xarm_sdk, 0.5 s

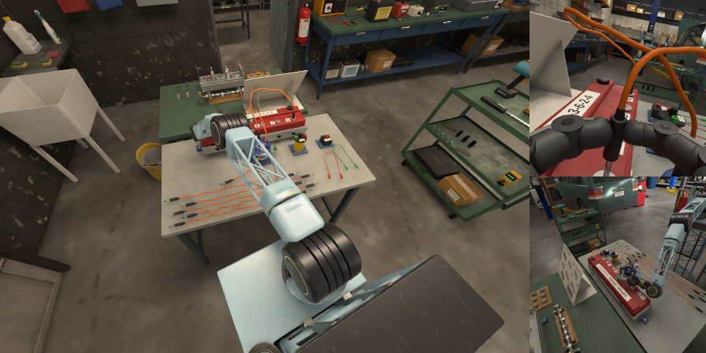R 923 -173 213, -2 -100 1, -99 2 14, 7, tips 0 -17 156, 30 94 176, 0 14 159, -30 101 174. Base. Camera 6 170 974, 53 -27 -81, -45 -89 0
arm.set_servo_cartesian([923.0, -172.6, 213.4, 85.7, -81.7, 3.3])
arm.set_gripper_position(42)
arm.move_thumb(0.0, -17.2, 156.2)
arm.move_index(30.3, 94.1, 175.8)
arm.move_middle(0.0, 13.6, 158.7)
arm.move_ring(-30.3, 101.5, 174.3)
base.move(0.0, 0.0, 0.0)

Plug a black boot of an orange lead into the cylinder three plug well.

arm.set_servo_cartesian([923.3, -173.8, 200.6, 118.8, -80.6, -30.0])
arm.set_gripper_position(0)
arm.move_thumb(0.0, -0.2, 145.2)
arm.move_middle(0.0, -13.2, 140.9)
arm.move_ring(-30.3, 108.1, 169.8)
